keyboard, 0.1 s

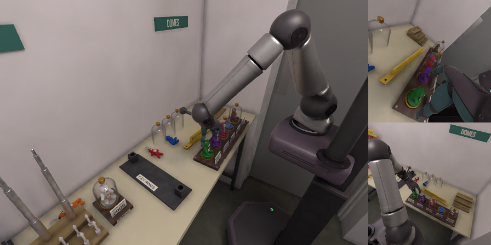R 114 515 681, 1 100 8, 54 -7 84, 96, tips 15 -12 123, 24 106 124, 7 106 125, -10 40 66, -21 39 59. Base. Camera 1499, 0 54 84, 100 0 0

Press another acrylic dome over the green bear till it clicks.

> a6 r3 w3 q1 x4 thumb 0 11 2 index 1 -5 1 middle 0 -6 0
